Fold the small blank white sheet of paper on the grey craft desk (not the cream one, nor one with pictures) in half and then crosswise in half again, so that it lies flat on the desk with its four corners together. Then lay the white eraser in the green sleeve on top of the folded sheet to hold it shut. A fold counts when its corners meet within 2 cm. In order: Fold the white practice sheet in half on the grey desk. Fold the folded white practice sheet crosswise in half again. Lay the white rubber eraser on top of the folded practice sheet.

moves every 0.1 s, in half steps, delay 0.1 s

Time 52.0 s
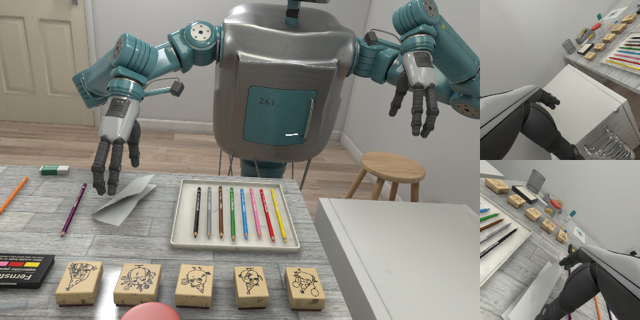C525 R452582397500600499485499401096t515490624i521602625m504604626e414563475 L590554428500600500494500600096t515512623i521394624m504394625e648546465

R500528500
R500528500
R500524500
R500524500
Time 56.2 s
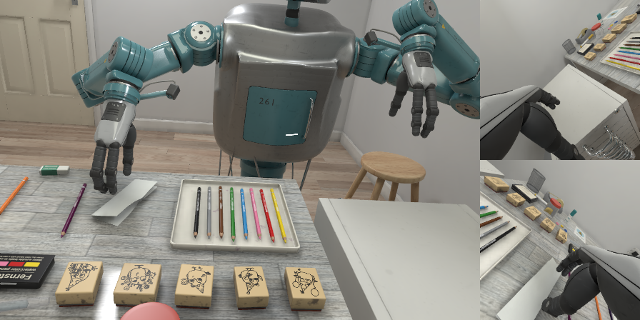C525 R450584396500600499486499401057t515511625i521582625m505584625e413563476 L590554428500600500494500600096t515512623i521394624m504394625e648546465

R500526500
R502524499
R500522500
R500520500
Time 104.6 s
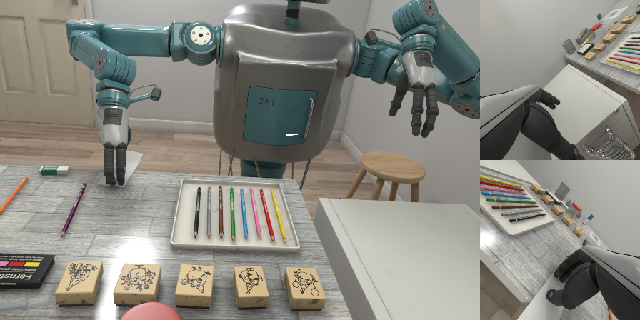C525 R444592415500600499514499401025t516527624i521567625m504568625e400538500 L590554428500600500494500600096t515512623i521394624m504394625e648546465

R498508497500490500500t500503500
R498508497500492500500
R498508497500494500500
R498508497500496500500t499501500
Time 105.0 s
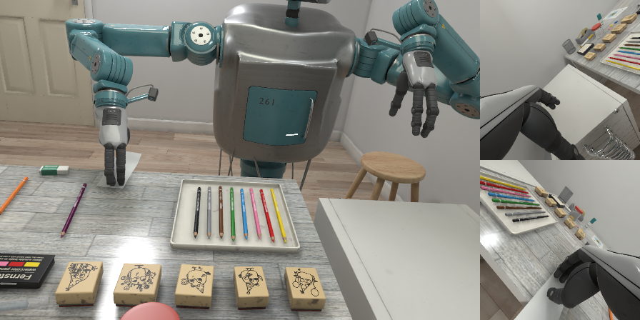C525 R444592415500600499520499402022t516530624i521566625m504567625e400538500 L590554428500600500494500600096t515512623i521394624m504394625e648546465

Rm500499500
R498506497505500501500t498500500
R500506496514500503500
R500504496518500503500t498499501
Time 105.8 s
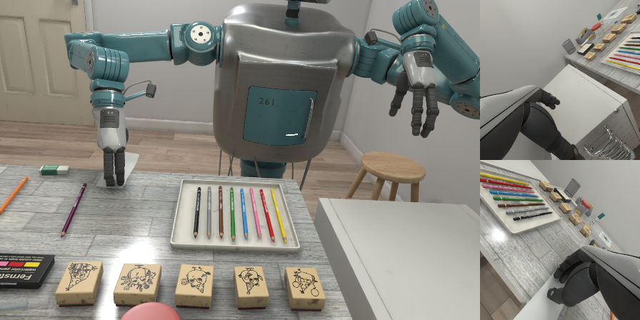C525 R444592414498599510521511403021t515529625i521565625m504566625e401544495 L590554428500600500494500600096t515512623i521394624m504394625e648546465

R496506521
R496506521503502501500i500502500m501500500
R495506524503502501500t501499499
R495506524502504499500
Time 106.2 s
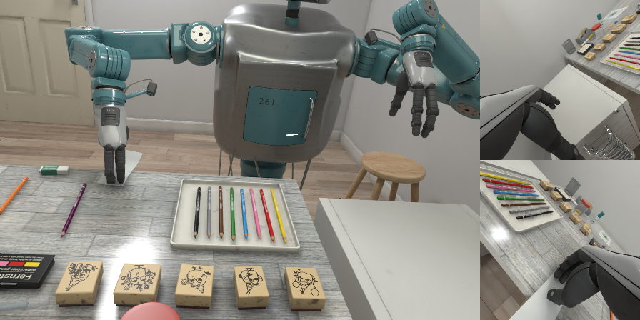C525 R443591418498599511520511403024t514527625i521566625m504566625e400540498 L590554428500600500494500600096t515512623i521394624m504394625e648546465

R495506524m500501500
R494506522503502501500
R495506519503502501500
R496506516
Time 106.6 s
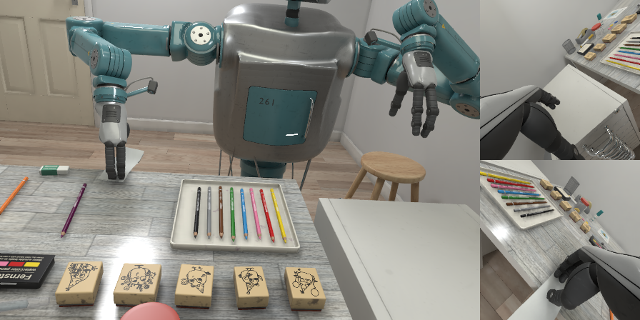C525 R442591422498599511518511402025t515527624i521567625m505566625e399535502 L590554428500600500494500600096t515512623i521394624m504394625e648546465

R498506513502502499500
Ri501500500m499500500
Ri501500500
R499506503i501500501
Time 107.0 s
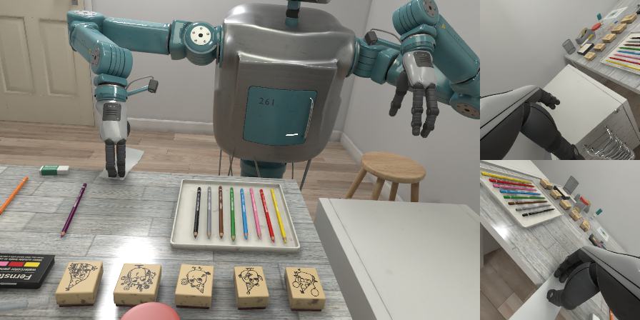C525 R442591424499599511517511402025t515527624i521567625m504566625e399533503 L590554428500600500494500600096t515512623i521394624m504394625e648546465

hold
Ri500500501
R499508503501500502500
R498508501499502503500
R498508501498502501500
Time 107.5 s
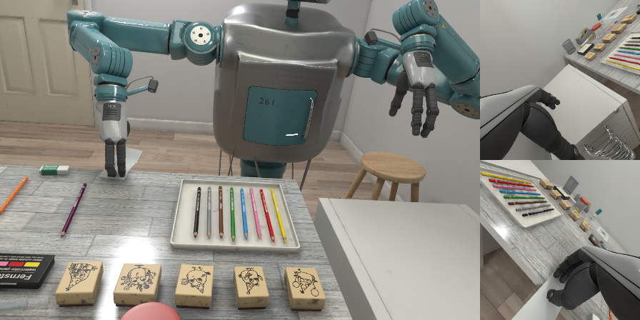C525 R442591424498599510516510402024t515527624i521566626m504566625e399533504 L590554428500600500494500600096t515512623i521394624m504394625e648546465

R499508498496500500500m500501501
R498508497495500499500
R498508497493500500500m501501501
R500508496i500503500
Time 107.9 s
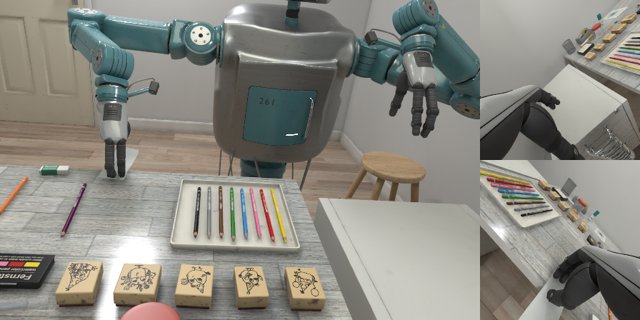C525 R442592423499600506516506401023t515527624i521564625m504566625e399531505 L590554428500600500494500600096t515512623i521394624m504394625e648546465

Ri499504500
hold
Rt500501501i499505501
Ri500504501m500502501
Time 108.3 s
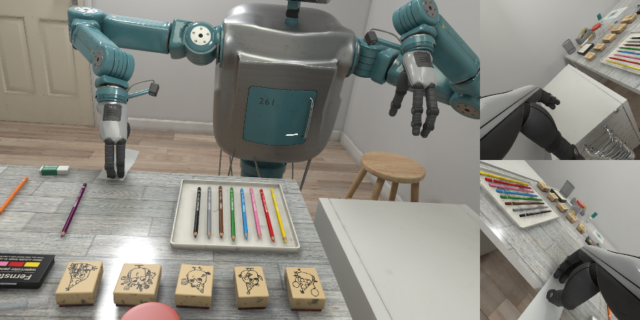C525 R442592422499600504516504401024t515527624i521565625m504565625e399532505 L590554428500600500494500600096t515512623i521394624m504394625e648546465

R500506500500500500500i500504501
R498506497499500498500m500503501
R498508492498500497500
R498508489496498498500i501504501
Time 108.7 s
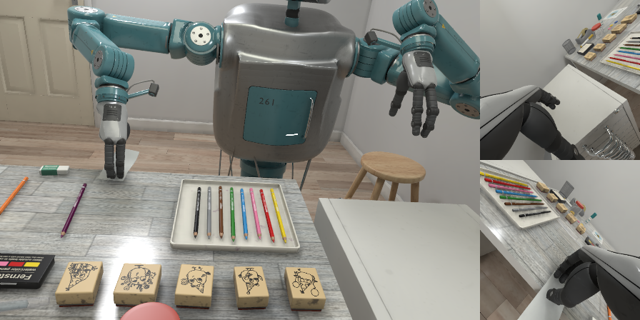C525 R442592421500600503516503401023t515528625i521566625m504566625e399531505 L590554428500600500494500600096t515512623i521394624m504394625e648546465

R500508488t499500499
R501508486497498499500
R501508486497498499500
R499508487499496498500m499502501
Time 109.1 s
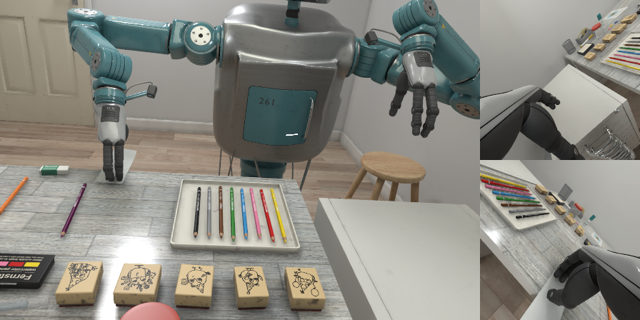C525 R442592419500600500518500402024t515528624i521567626m505567625e399533504 L590554428500600500494500600096t515512623i521394624m504394625e648546465

R499508487
R499508487500498500500
R500508488501498502500i500502500
R499508491m500501500
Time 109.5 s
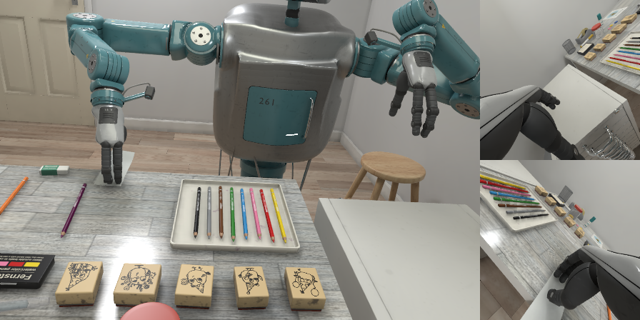C525 R442592416500600500519500402025t515528624i521567626m504567626e399536502 L590554428500600500494500600096t515512623i521394624m504394625e648546465

R499508491i500501500
Rt501500501
hold
hold
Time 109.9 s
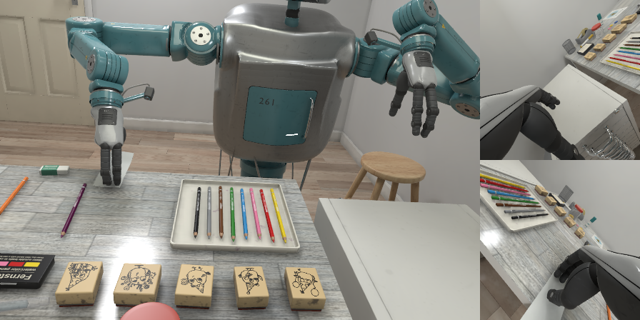C525 R442592415500600500520500402025t515528624i521567625m504567625e400537501 L590554428500600500494500600096t515512623i521394624m504394625e648546465

hold
R501506497504500500500i500500501
R500506496512500500500t501499500m500501501
R500506496514500501500
R501506497514500503500
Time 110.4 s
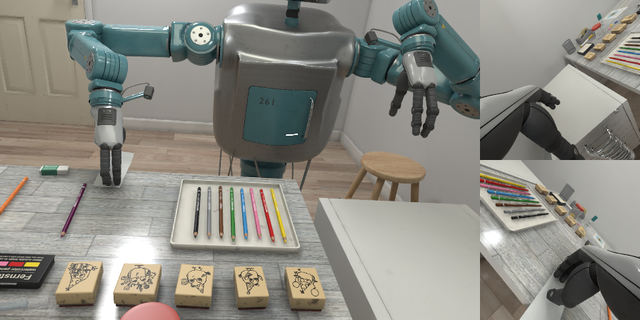C525 R442592415500600505520505402025t515527625i521566626m504567625e400541498 L590554428500600500494500600096t515512623i521394624m504394625e648546465

R500506500511500503500i500501500
hold
Rt499500500m500501500
hold
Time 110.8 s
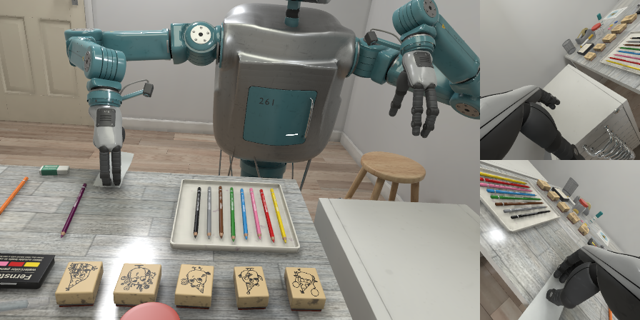C525 R442591414499600510520510402025t516527625i521566626m504567626e401543496 L590554428500600500494500600096t515512623i521394624m504394625e648546465

hold
Rt498484500
Rt496474500
Rt496475501
Rt497483500
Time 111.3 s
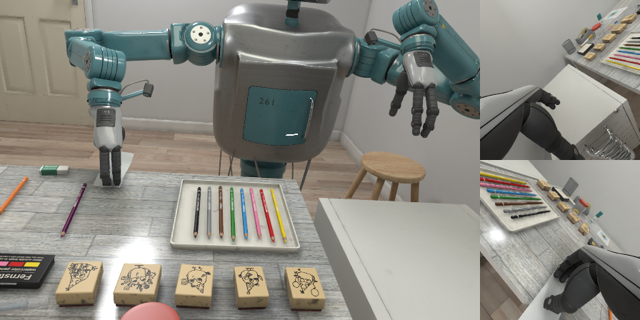C525 R442591414499600510520510402047t512505626i521566626m504567625e401543496 L590554428500600500494500600096t515512623i521394624m504394625e648546465

Rt497486498
Rt498487497
hold
hold
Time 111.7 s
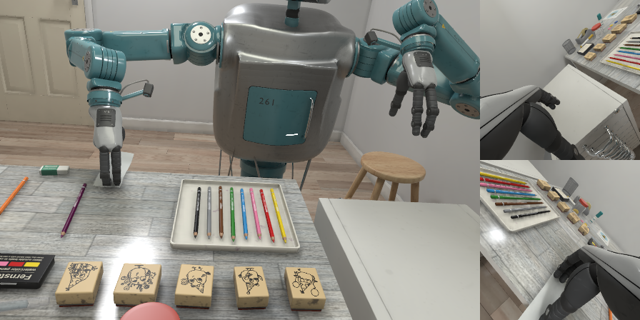C525 R442591414499600510520510402062t509490623i521566626m504567625e401543496 L590554428500600500494500600096t515512623i521394624m504394625e648546465

hold
R499508503496500500500
R499510503491500501500
R499510505486500499500
